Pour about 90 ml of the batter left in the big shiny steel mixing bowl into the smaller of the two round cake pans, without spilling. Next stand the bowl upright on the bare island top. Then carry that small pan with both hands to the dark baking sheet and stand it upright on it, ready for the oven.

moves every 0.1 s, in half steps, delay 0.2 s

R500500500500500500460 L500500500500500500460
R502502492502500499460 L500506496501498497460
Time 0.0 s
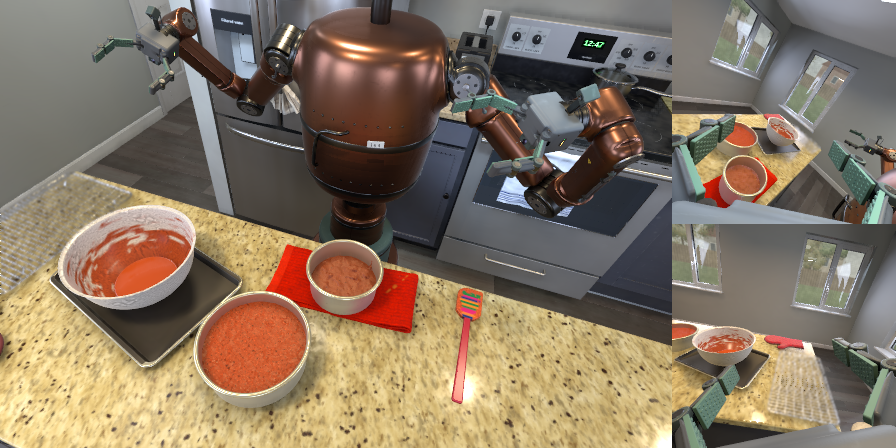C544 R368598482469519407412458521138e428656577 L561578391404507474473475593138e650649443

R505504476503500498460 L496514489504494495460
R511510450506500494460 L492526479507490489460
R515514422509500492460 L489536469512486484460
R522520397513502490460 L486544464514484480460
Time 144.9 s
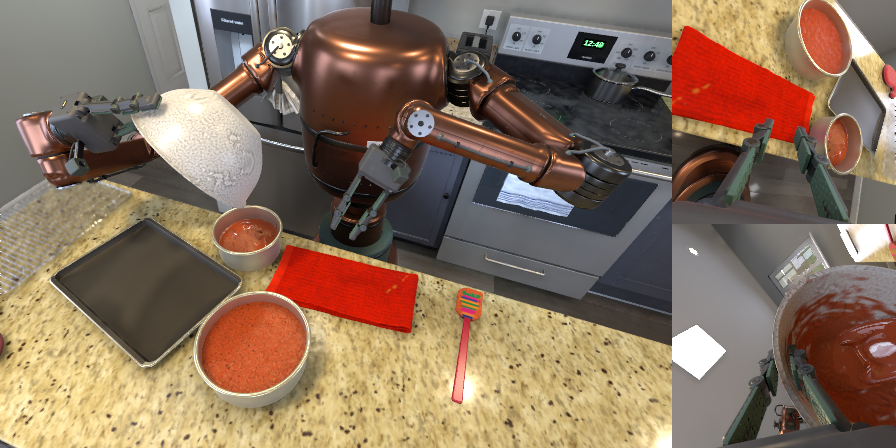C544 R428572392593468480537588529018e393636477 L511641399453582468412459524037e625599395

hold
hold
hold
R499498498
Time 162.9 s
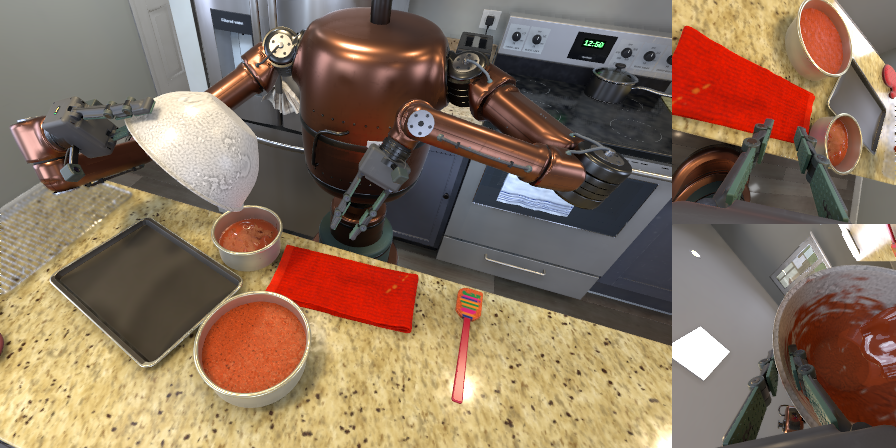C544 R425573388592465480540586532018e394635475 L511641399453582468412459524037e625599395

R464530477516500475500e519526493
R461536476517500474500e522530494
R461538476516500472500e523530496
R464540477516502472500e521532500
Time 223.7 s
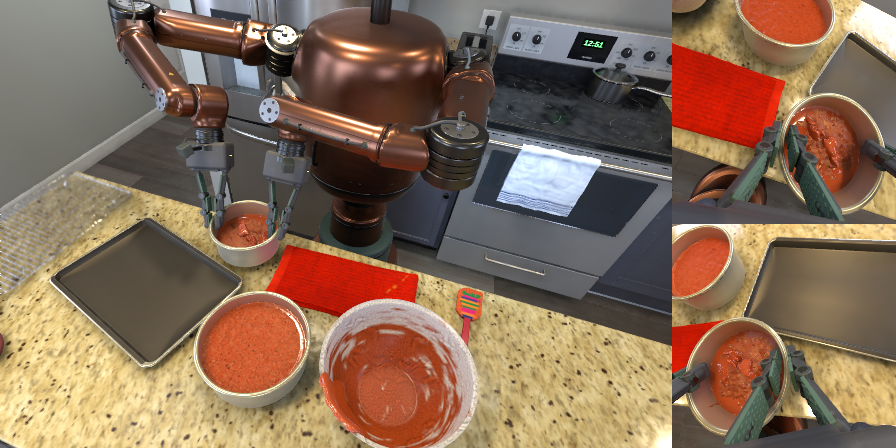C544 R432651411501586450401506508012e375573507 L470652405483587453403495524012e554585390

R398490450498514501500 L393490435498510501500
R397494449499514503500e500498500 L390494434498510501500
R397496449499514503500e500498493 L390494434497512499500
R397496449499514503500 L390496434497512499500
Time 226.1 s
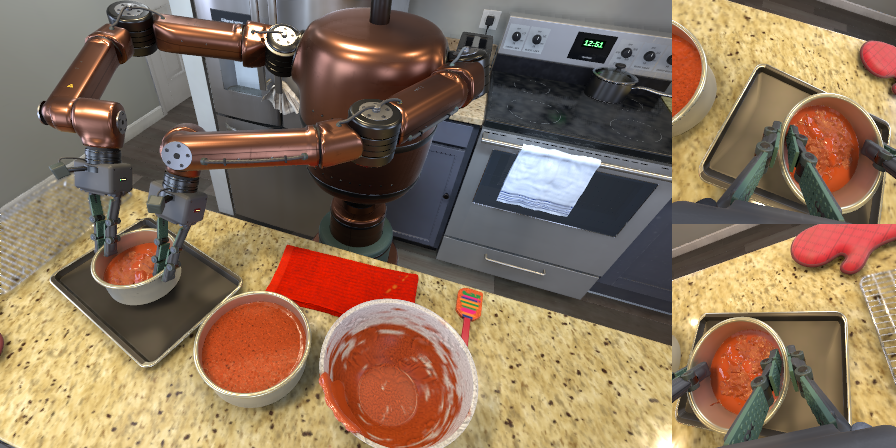C544 R380651386491586450404507528012e374577504 L417651372474587457410494543012e521589409

R503524501 L502520503
R504524500 L502520503
R504522502 L502518503
R504514502
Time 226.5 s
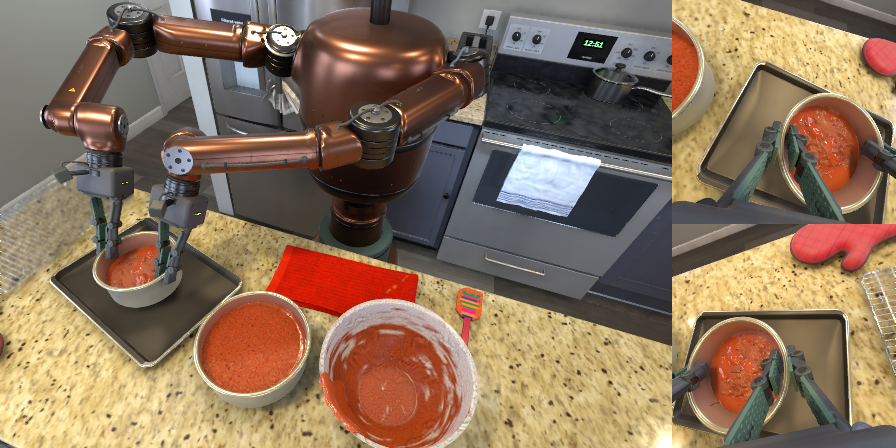C544 R380654386491586450404507528012e374578503 L417654372474587458410494543012e521591409

L502504503
hold
hold
R504504502499502503525 L501502502498498501525
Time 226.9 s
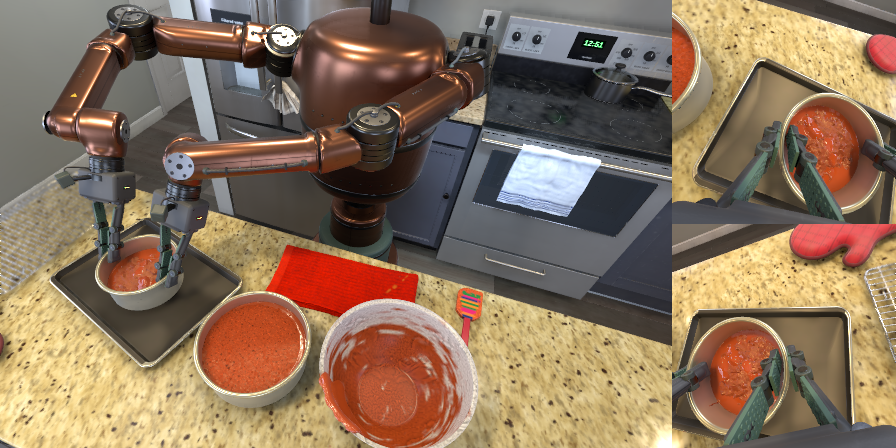C544 R380656386491587451404507528012e374579502 L417657372474587458410495544012e520592410

hold
hold
hold
hold
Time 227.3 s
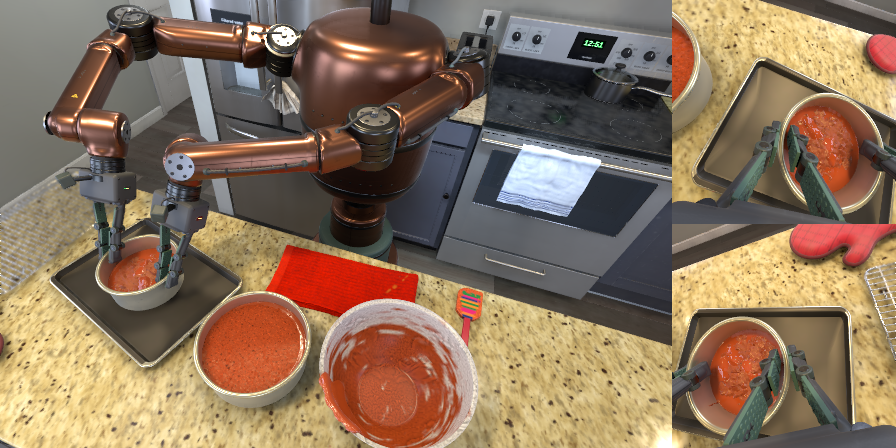C544 R381657386491586451404506529021e374579502 L416657372474587457410494543021e520592410

hold
R500496500 L503496501
R501482502 L504484502
R501464506 L506466506
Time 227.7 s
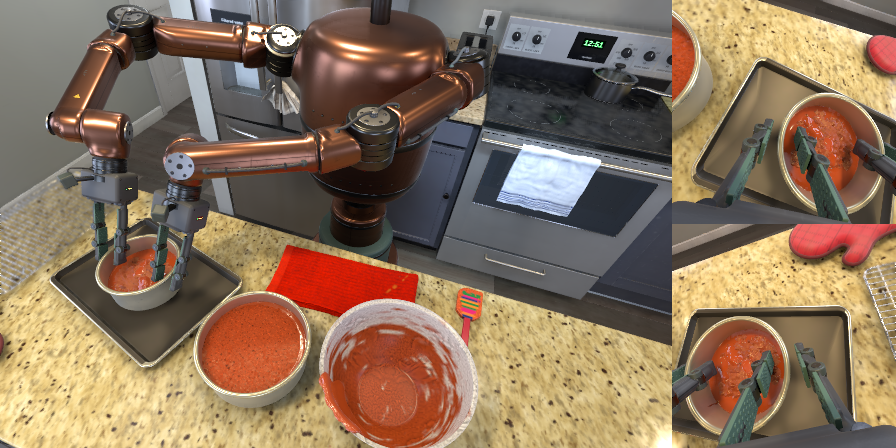C544 R381657386490586451404506529037e374579502 L417657372474586457410495543037e520592410

R503434512 L508438509
R499412519 L514416513
R480398533 L531398514
R459394545 L553394516
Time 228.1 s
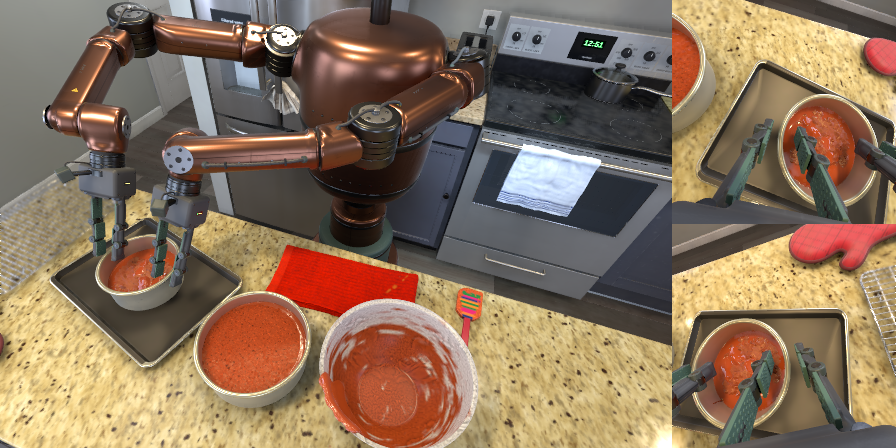C544 R381650387490586450405506529037e374576505 L417651373474586457410495543037e522588408

R437396555 L573394515
R430402559 L585400516
R430410559 L584408514
R436420553 L578418511501500497500
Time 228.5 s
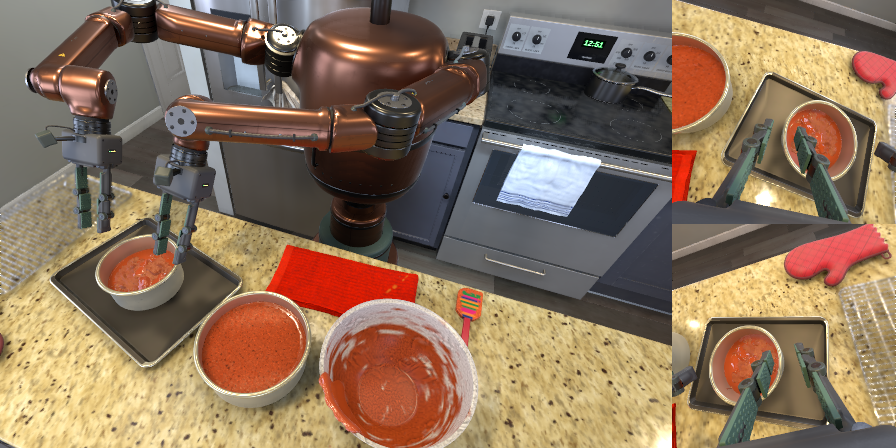C544 R374633394490586450405505529037e375569515 L426634375474586456410494543037e532578401

R448436542 L561436509
R461456529 L545454506
R479474516 L525474504
R491488508
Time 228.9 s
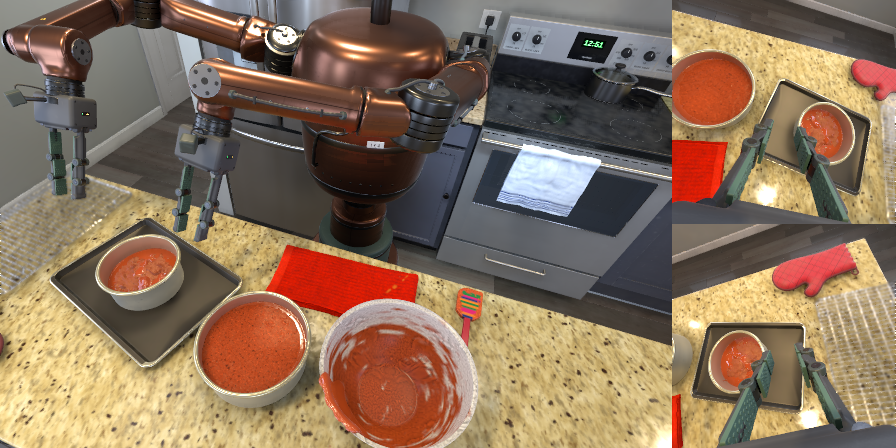C544 R364621403490586450404506529037e377565523 L437621377474586456410495543037e542571396

hold
hold
hold
hold
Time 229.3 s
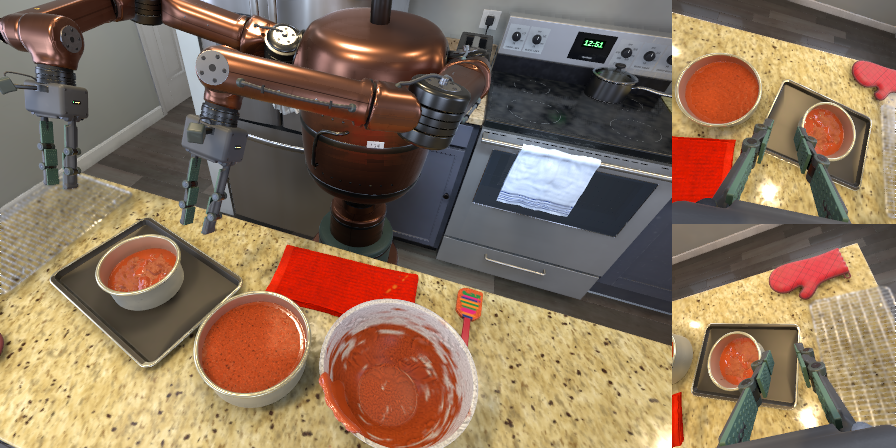C544 R362619404490586451404506529037e377565523 L440619377475586457410495543037e543570396

hold
hold
hold
hold
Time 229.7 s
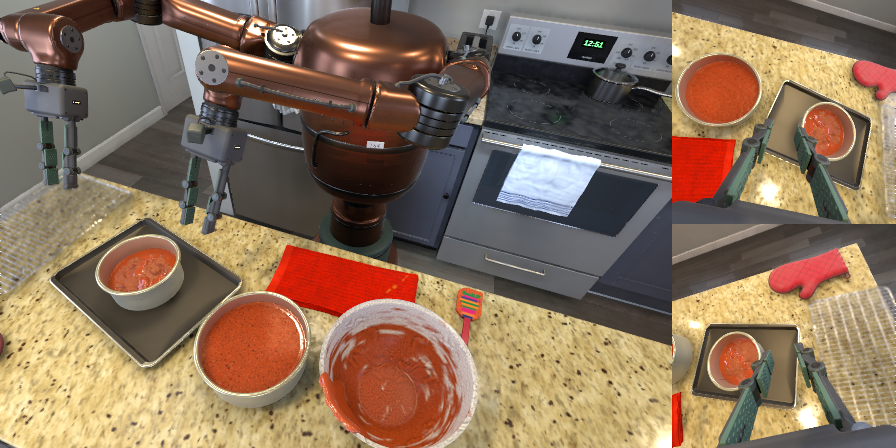C544 R361619404490586451404506529037e377565523 L439619378475586457410495543037e542570396

hold
hold
hold
hold
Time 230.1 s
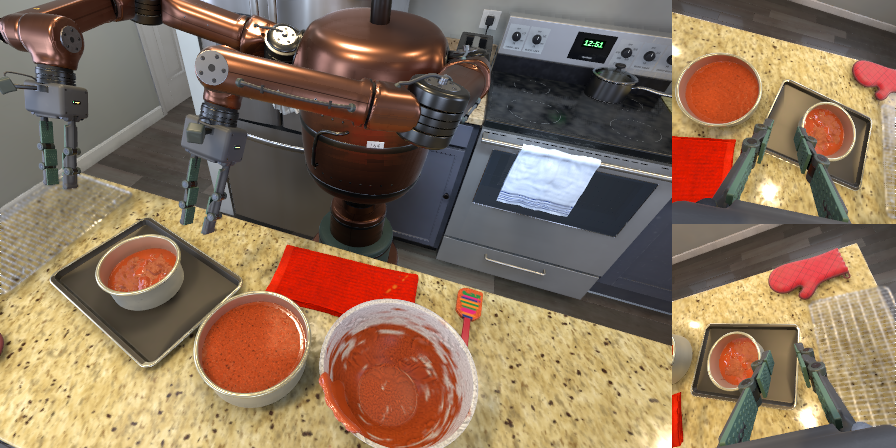C544 R361619404490586451405506529037e377565523 L439619378475586457410495543037e542570396

hold
hold
hold
hold
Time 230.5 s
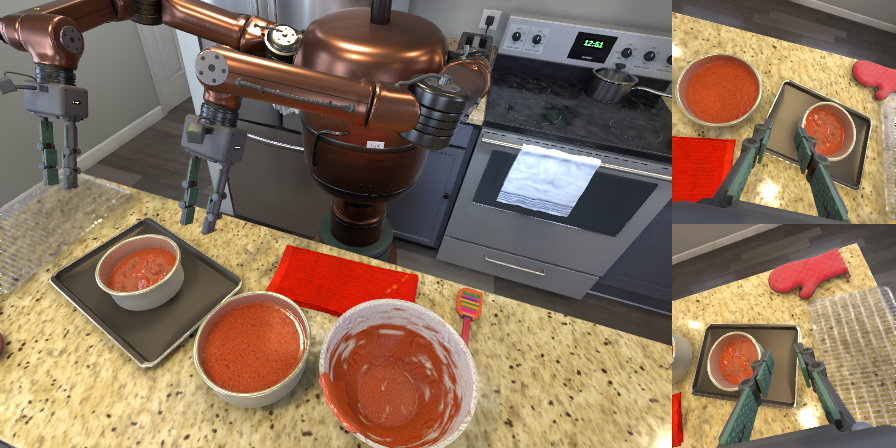C544 R361619404490586451404506529037e377565523 L439619378475586457410495543037e542570396

hold
hold
hold
hold
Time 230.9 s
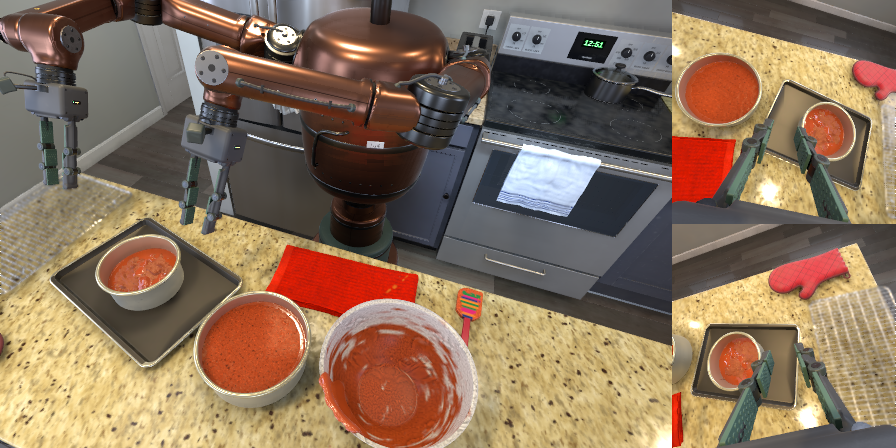C544 R361619404490586451404506529037e377565523 L439619378475586457410495543037e542570396

done
